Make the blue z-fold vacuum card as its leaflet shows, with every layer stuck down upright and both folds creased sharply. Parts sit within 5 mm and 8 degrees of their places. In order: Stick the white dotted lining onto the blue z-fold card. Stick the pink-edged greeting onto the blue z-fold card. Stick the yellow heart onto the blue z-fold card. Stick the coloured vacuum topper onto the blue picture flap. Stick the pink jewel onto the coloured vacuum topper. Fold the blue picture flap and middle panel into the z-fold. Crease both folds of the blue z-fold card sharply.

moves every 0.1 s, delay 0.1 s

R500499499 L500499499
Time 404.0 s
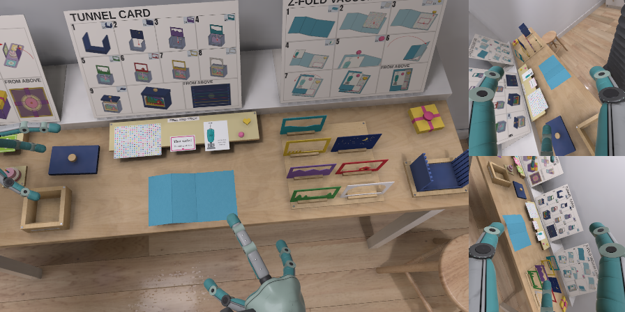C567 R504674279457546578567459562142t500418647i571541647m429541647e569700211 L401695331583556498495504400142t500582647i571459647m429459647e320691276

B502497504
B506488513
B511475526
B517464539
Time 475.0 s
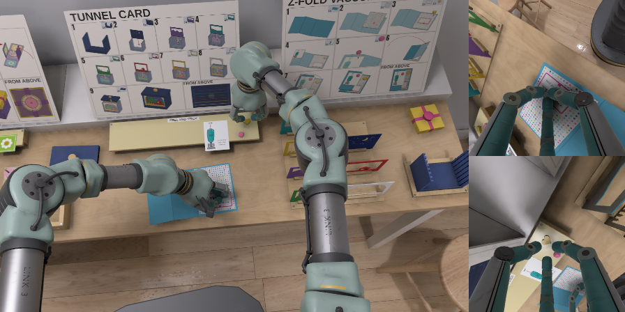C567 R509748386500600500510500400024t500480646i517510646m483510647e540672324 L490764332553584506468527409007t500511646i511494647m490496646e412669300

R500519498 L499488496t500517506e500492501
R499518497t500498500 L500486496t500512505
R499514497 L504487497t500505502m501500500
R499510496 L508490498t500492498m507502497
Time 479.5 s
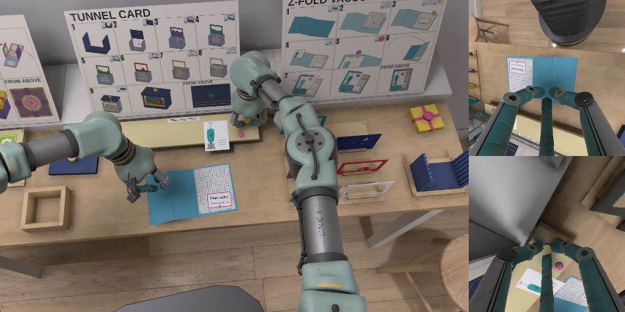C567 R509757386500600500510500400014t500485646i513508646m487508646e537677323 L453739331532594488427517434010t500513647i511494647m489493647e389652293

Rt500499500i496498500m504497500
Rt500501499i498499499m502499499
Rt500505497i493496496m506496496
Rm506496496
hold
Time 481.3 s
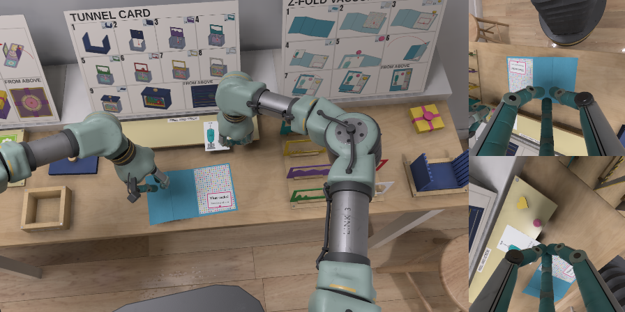C567 R500747363500600501515501401000t500492647i507504647m493504647e553664323 L453739331532594488427517434010t500513647i511494647m489493647e389652293

R497499492
Ri495497498
hold
hold
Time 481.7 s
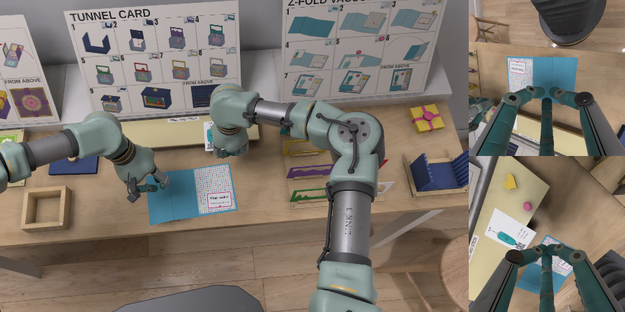C567 R497747358500600500516500401000t500492647i506504647m493504646e554663323 L453739331532594488427517434010t500513647i511494647m489493647e389652293

Rt500496502i502501501m498501502
Rt500474507i522513507m480512507
Rt500449506i541524506m461523507
Rt500437500i556532500m442534499
Rt500457496i543525496
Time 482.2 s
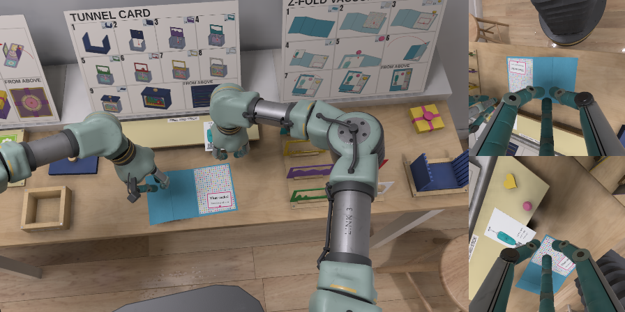C567 R497747357500600500516500401060t500458654i531518654m470518654e554664323 L453739331532594488427517434010t500513647i511494647m489493647e389652293

Rt500474494i529517494m470517493
Rt500486495i515509495m486508495
Rt500490496
Rt500494498
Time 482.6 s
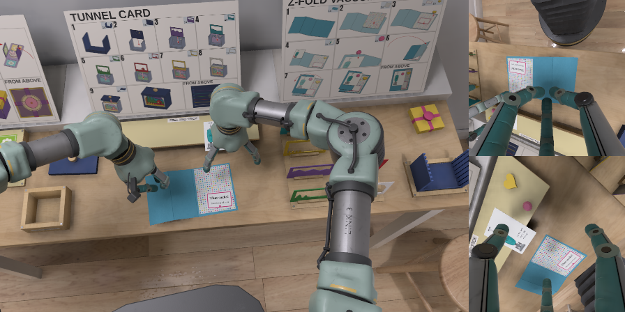C567 R497747357500600500516500401142t500420648i569540648m431540648e554664323 L453739331532594488427517434010t500513647i511494647m489493647e389652293

Rt500502500i499499499m501499499
Rt500516500i491495499m509495499
Rt500513500i490494499m510494499
Rt500510499i491495499m509494499
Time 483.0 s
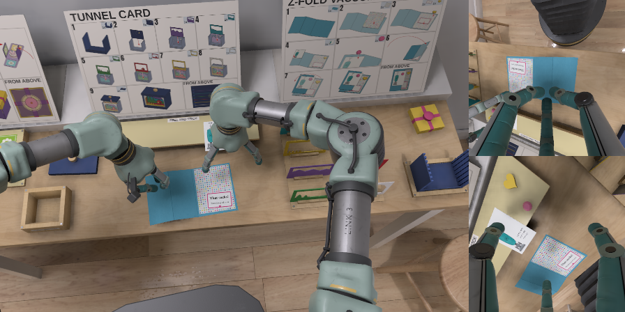C567 R497747357500600500516500401140t500422647i567539647m432539647e554664323 L453739331532594488427517434010t500513647i511494647m489493647e389652293

Rt500506500i491495500m510494500
Rt500505500i490494500m511494500
Rt500505500i490494500m511494500
Rt500506500i490494500m511494500
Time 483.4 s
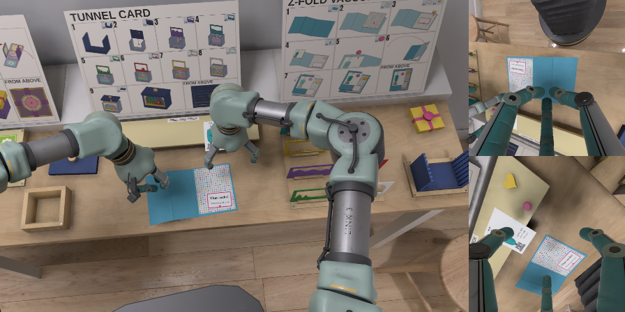C567 R497747357500600500516500401109t500435647i553531647m447530646e554664323 L453739331532594488427517434010t500513647i511494647m489493647e389652293

Rt500507500i490494500m511494500
Rt500508500i490494500m511494500
Rt500508500i490494498m511494496
Rt500509500i490494493m510494491
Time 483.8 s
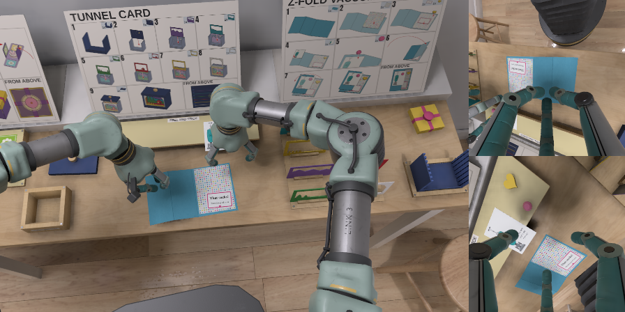C567 R497747357500600500516500401088t500442647i543525647m458524646e554664323 L453739331532594488427517434010t500513647i511494647m489493647e389652293

Rt500509500i490494490m511493487
Rt500508500i489494488m510494490
Rt500511493i490494492m510494494
Rt500512490i491495496m505497498
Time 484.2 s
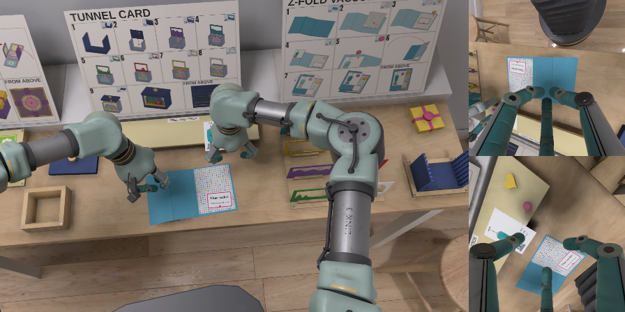C567 R497747357500600500516500401060t500453647i530517637m472516635e554664323 L453739331532594488427517434010t500513647i511494647m489493647e389652293

Rt500512487i498499498m504498499
Rt500512491i496498499m503499500
Rt500509495
Rt500508498
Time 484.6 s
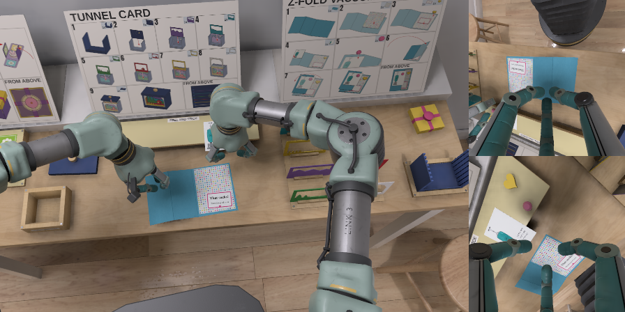C567 R497747357500600500516500401041t500468634i523514633m478513633e554664323 L453739331532594488427517434010t500513647i511494647m489493647e389652293

Rt500498502i498499499m502498499
Rt500501500i490494495m510494494
Rt500502500i500500501m500499500
Ri501501501m498501501
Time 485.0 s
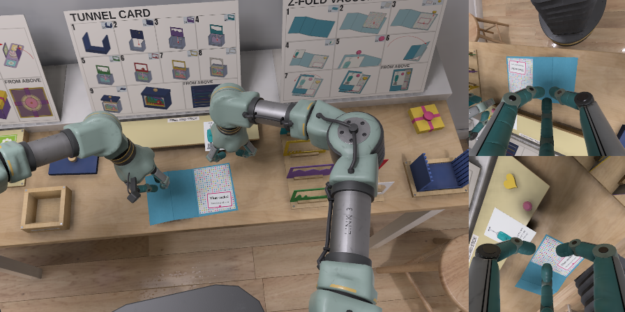C567 R497747357500600500516500401032t500472634i519511631m481511632e554664323 L453739331532594488427517434010t500513647i511494647m489493647e389652293

hold
hold
hold
hold
hold
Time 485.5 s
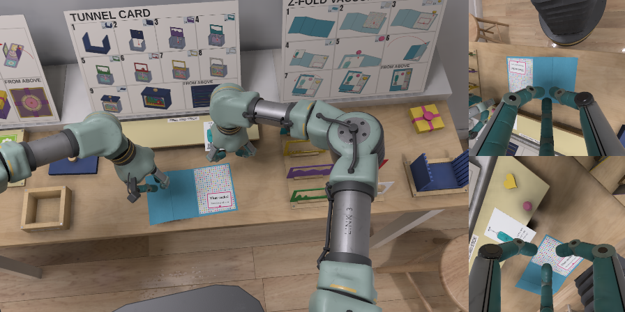C567 R497747357500600500516500401032t500476633i520512632m479512632e554664323 L453739331532594488427517434010t500513647i511494647m489493647e389652293

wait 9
R500498499
R502498504
R504498510
R506498514501501500500
R507498516
R507498517
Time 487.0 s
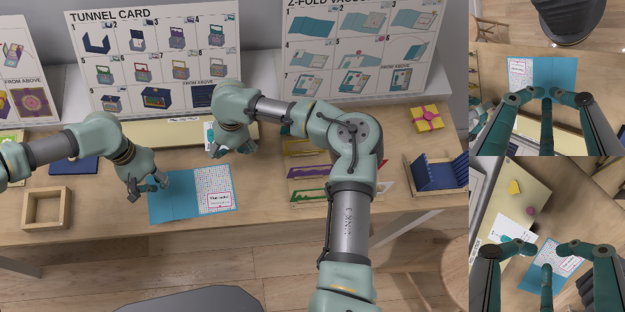C567 R499747361500600500516500401032t500476633i520512632m479512632e553664323 L453739331532594488427517434010t500513647i511494647m489493647e389652293

R507498517500501500500
R507498517
R508498517500501500500
R508498517
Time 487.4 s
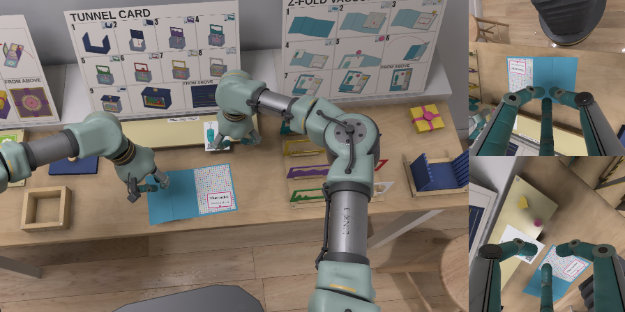C567 R501747367500600500515500401032t500476633i520512632m479512632e552666323 L453739331532594488427517434010t500513647i511494647m489493647e389652293

R508499517
R507500517501501500500
R507501517
R507501517
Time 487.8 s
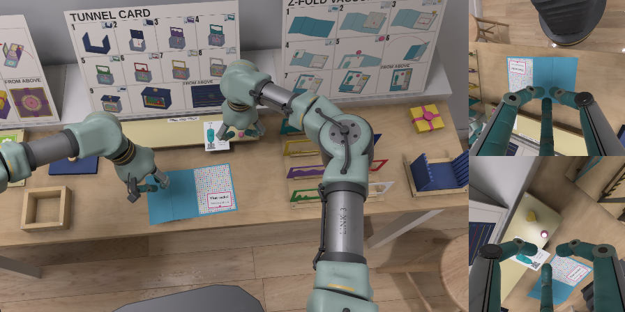C567 R504747374500600500514500401032t500476633i520512632m479512632e549668323 L453739331532594488427517434010t500513647i511494647m489493647e389652293

R507502516
R507504516
R506505516
R506505516
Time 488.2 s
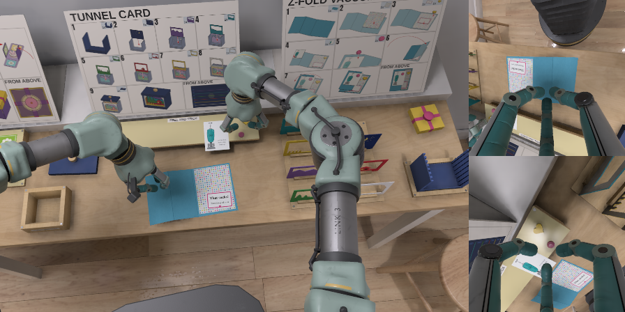C567 R506749380500600500513500401032t500476633i520512632m479512632e545670324 L453739331532594488427517434010t500513647i511494647m489493647e389652293

R506505514
R505504509
hold
hold
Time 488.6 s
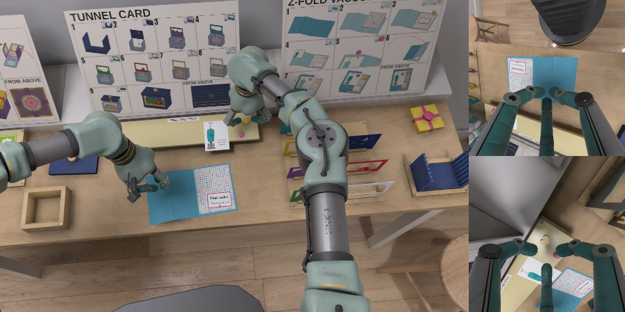C567 R508751385500600500513500401032t500476633i520512632m479512632e540673324 L453739331532594488427517434010t500513647i511494647m489493647e389652293

hold
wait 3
R500498497
hold
hold
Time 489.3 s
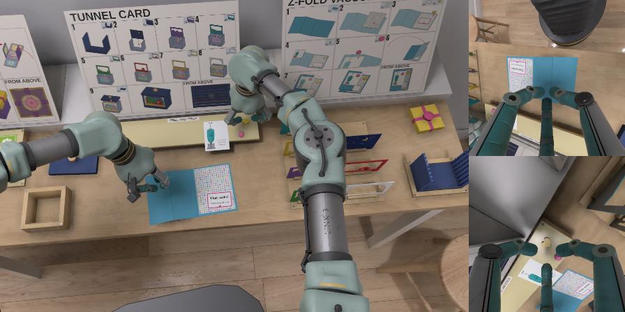C567 R508751385500600501513501401032t500476633i520512632m479512632e540673324 L453739331532594488427517434010t500513647i511494647m489493647e389652293

hold
R500506498
R500515498
R500520497
R500519497500501500500
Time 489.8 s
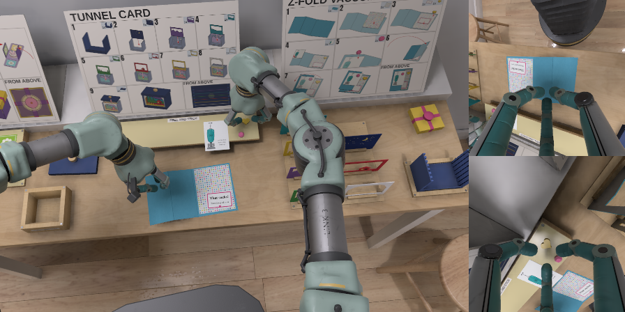C567 R508754385500600500513500401032t500476633i520512632m479512632e538676323 L453739331532594488427517434010t500513647i511494647m489493647e389652293

R500514498
R500511497
R499506497
hold
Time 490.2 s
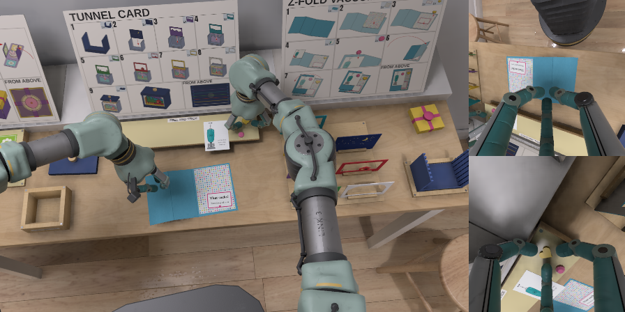C567 R508760385500600500512501401031t500476633i520512632m479512632e536679323 L453739331532594488427517434010t500513647i511494647m489493647e389652293

hold
hold
Rt500505500i496497500m504498500
hold
Rm504498500
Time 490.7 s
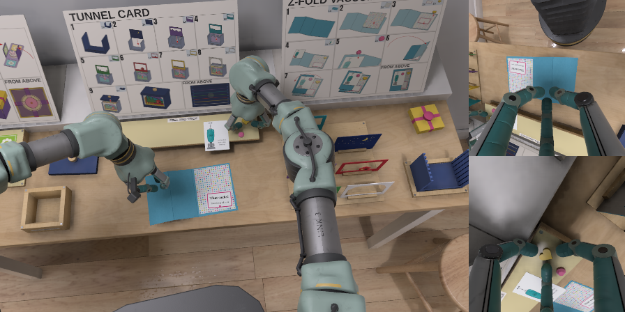C567 R508760386499600501512501401028t500478632i519511632m481511633e536680323 L453739331532594488427517434010t500513647i511494647m489493647e389652293

Rt500503500i496498500m504498500
Rt500503500i496498500m504498500
Ri496498500m504498500
Rt500504500i496498500m504497500
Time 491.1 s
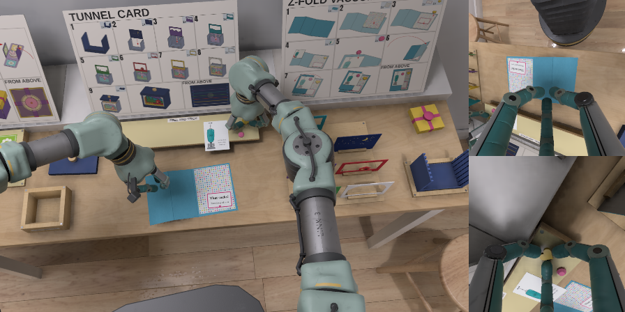C567 R508760386499600501512501401018t500482632i514508632m485509633e536680323 L453739331532594488427517434010t500513647i511494647m489493647e389652293

Rt500504500i496498500m504497500
Rt500504500i496498500m504497500
Rt500499500i499499500m501500500
Rt500501498i497498497m503498497
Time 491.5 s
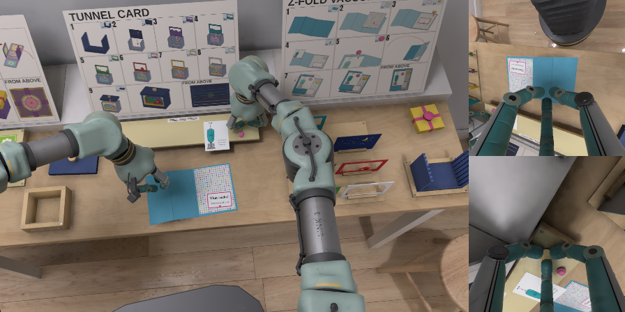C567 R508760385500600501513501401012t500484632i512507633m489506633e536680323 L453739331532594488427517434010t500513647i511494647m489493647e389652293

Rt500503498i496497496m504498496
Rt500503498
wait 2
R500495497
R500491497
R500487497
R500486497
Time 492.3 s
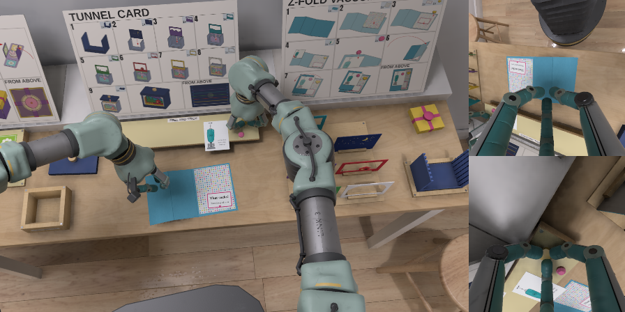C567 R508760385500600500512501401012t500485632i512506632m489507632e536679323 L453739331532594488427517434010t500513647i511494647m489493647e389652293

R501485497
R501485497
R501486498e495492503
R500487498
